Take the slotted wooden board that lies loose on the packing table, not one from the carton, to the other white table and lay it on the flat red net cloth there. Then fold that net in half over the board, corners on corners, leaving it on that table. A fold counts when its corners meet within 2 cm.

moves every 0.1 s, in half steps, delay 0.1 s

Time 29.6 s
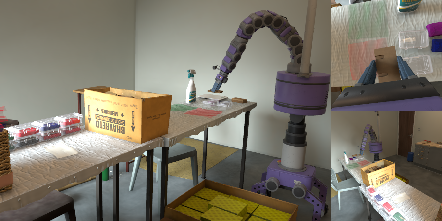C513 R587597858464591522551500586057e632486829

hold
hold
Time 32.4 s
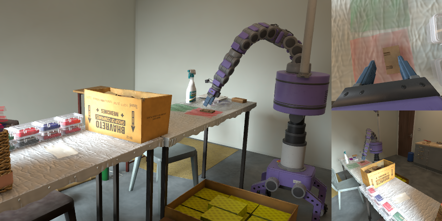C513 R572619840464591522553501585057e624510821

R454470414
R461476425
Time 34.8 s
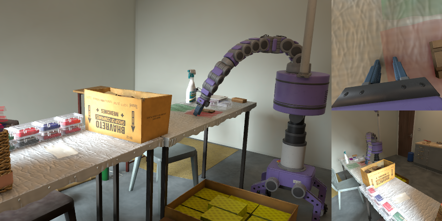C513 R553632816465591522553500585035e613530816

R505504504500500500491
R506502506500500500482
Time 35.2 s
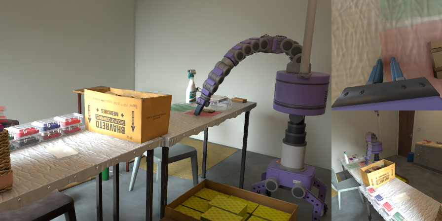C513 R553632817465591522553500585020e613530816

R510502508
R508502507500500500495
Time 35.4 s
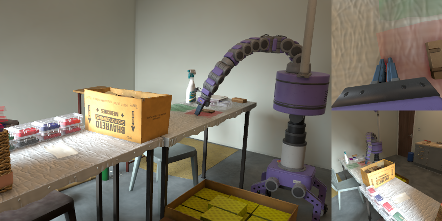C513 R554632818466591521553500585009e614529817

R509502510
R508502507
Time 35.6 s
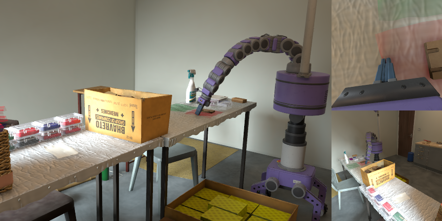C513 R554632818465591522553500585002e614529817

R508502507
hold
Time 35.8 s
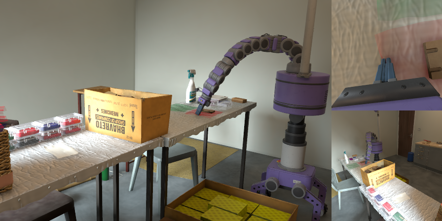C513 R555632819465591522553500585002e614528817

hold
hold
R504492506499500497500
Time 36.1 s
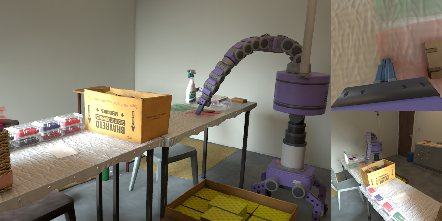C513 R555632819465591522553500585002e614528817

R506480508497502497500
R507456515496504494500
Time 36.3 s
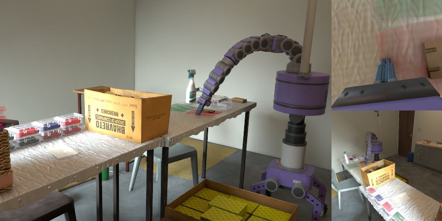C513 R556632819466592521553500585002e614528817

R513436522493504489500
R522430533492506487500
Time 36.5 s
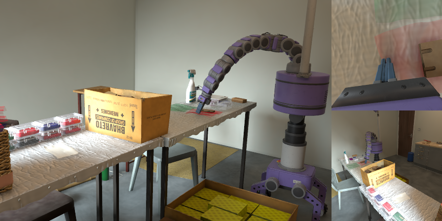C513 R556628821468593520554500584002e614523818

R526428545494506487500e499426521
R536436560493506489500
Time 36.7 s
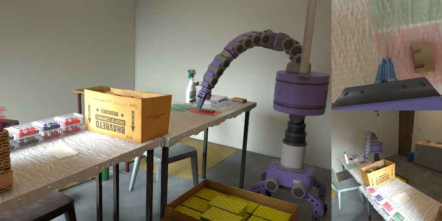C513 R558620824473595518556500583002e614515820

R542446566494506492500
R547464576
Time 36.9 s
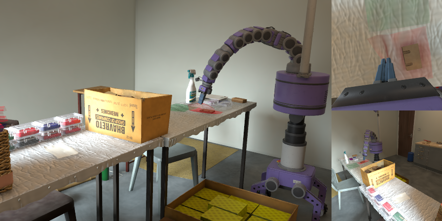C513 R561614830477596516557500582002e615507823

R551480578
R551498578
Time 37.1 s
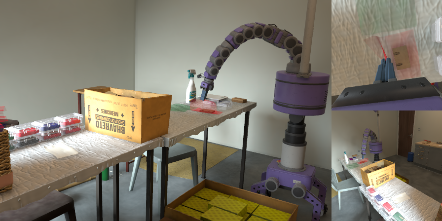C513 R566610838478597515558501581002e616501828

R549514577
R547528572
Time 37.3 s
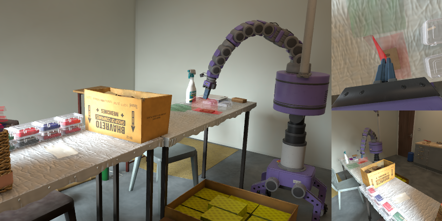C513 R571609846479597515558501581002e618498833

R542536562
R533538550
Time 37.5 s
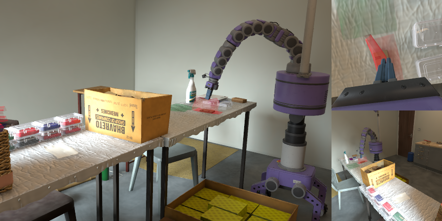C513 R576613854479597515558500581002e618499839

R528538542
R523534531
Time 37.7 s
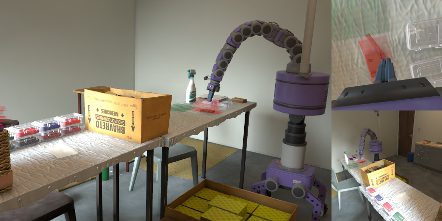C513 R580617859479597515558500581002e618502843

R515528522
R511522517
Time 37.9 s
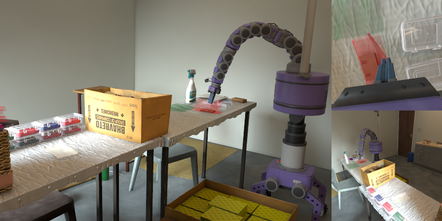C513 R582622863479597515558500581002e618506846

R509518512
R507508505
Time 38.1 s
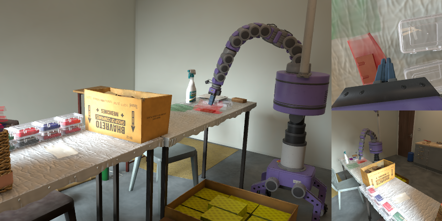C513 R583625865479597515559500581002e618508848

R506500502
hold
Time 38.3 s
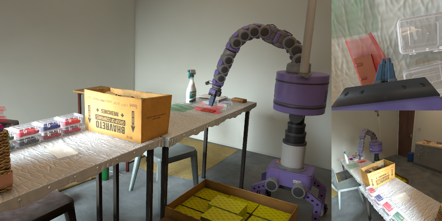C513 R583626866479597515559500581002e618510848

hold
hold
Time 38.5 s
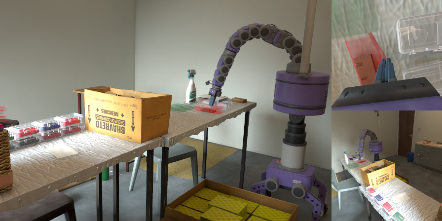C513 R584626866479597515559500581002e618510849

R499500496
R495504490500498500500
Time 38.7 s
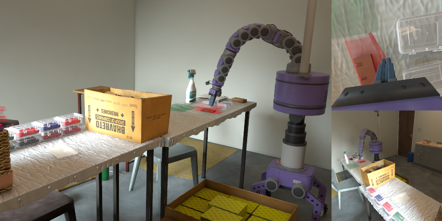C513 R584626866479597515559500581002e618510849

R493506485500496500500
R493506485500496500500
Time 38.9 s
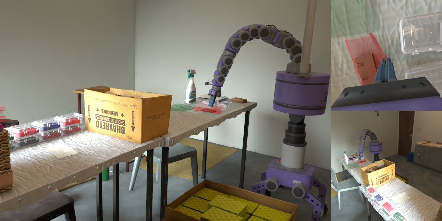C513 R583627864479597515558500582002e618510848

R495506485
R497504490499498502508
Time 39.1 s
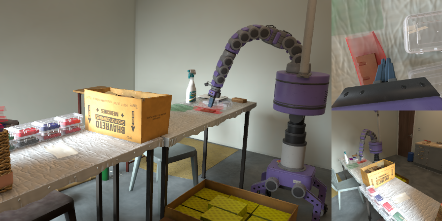C513 R582628862479597515557500582002e618512847

R501500498
R504496506500498500514
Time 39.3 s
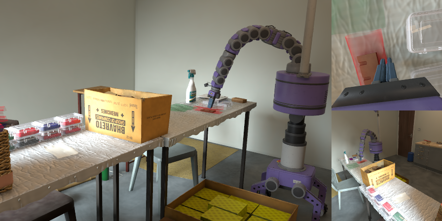C513 R581629862478597515556500583010e617513846

R507496511
R509494512
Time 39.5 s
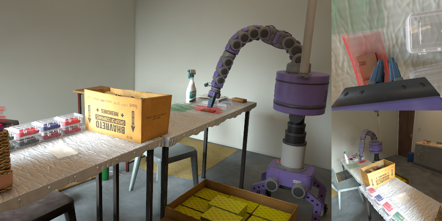C513 R582629862479597515556500583020e617513846

R507486509
R506474506
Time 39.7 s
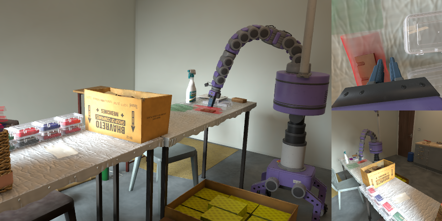C513 R582629864479597514556500583020e618512847

R506456506
R503440503500500500540
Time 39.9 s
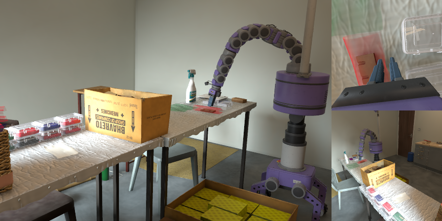C513 R583625864479597514556500583020e618510848

R488428485501498503540
R470424464502496505540
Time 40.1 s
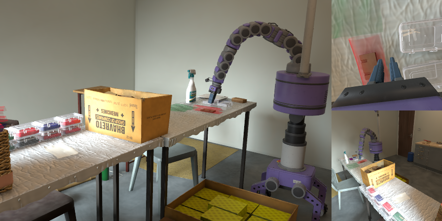C513 R583619864478597514555500583024e619504848

R465436456504496506540
R467446456503498503540
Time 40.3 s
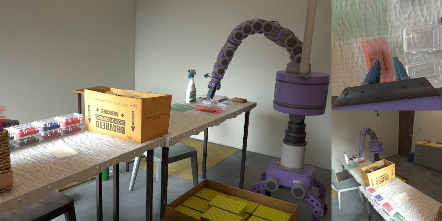C513 R579611859476596515554500584042e620498844

R475460468501498503540
R485474482501498503538
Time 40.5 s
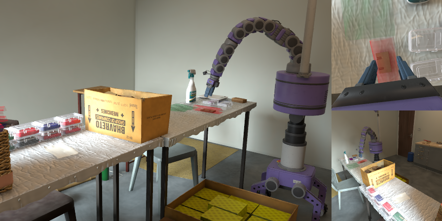C513 R575606855475595516553500585060e620494839

R496488494
R501494498
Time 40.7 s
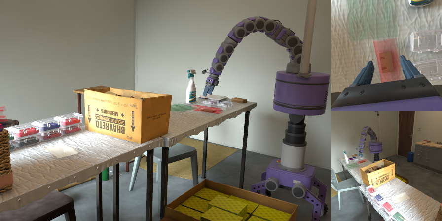C513 R574604853474595516553500585078e621492837

hold
hold
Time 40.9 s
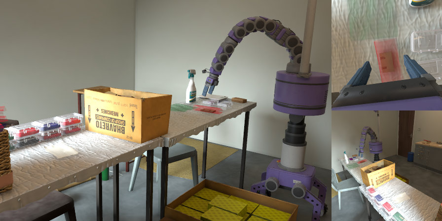C513 R574604853474595516553500585094e621492837

hold
hold
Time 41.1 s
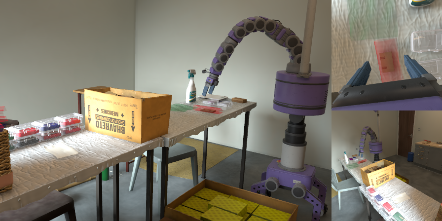C513 R574604853474595516553500585093e621492837

hold
hold
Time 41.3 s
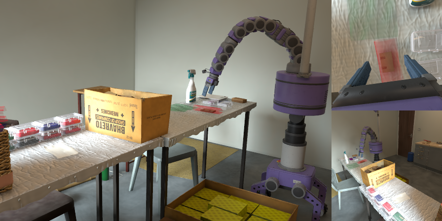C513 R574604853474595516553500585093e621492837

hold
hold
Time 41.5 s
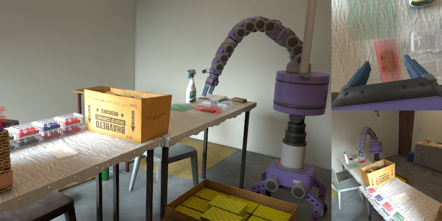C513 R574604853474595516553500585093e621492837

hold
hold
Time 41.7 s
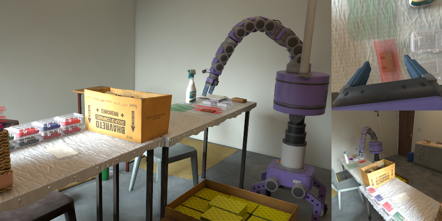C513 R574604853474595516553500585093e621492837

done
